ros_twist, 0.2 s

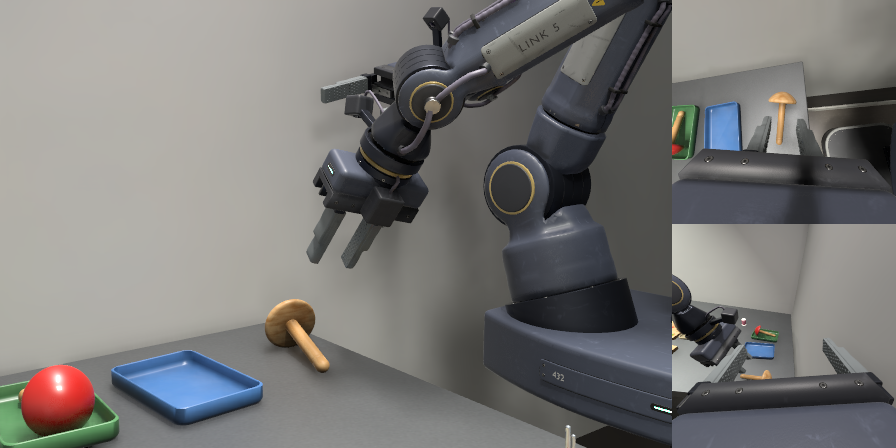R 263 -335 291, 98 -6 -20, -1 -97 22, 110. L 382 -243 127, 9 -55 -83, -95 19 -23, 36. Camera 953 441 307, -63 -76 -16, -77 64 0

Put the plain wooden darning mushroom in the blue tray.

right_twist: {linear: {x: 0.000, y: 0.000, z: 0.000}, angular: {x: 0.00, y: 0.00, z: 0.00}}
right_gripper: {position: 0.110}
left_twist: {linear: {x: 0.012, y: -0.035, z: -0.088}, angular: {x: 0.18, y: -0.19, z: 0.08}}
left_gripper: {position: 0.036}
